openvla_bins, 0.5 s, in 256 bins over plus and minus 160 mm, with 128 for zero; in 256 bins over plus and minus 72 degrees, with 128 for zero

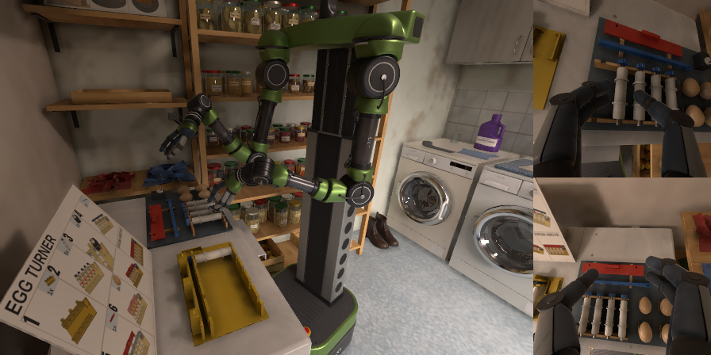R -369 -92 956, -61 79 -8, -53 -33 78, 65, tips 0 -42 145, 12 40 147, -12 40 147. L -197 95 933, -70 70 16, -40 -56 72, 31, tips 0 25 145, 12 -23 147, -12 -24 147. Base. Camera 1388, 2 -93 -37

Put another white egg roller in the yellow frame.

128 128 128 128 128 128 132 128 128 128 128 128 128 128 128 128 115 158 142 128 129 128 63 128 128 128 128 128 128 128 128 128 128 128 128
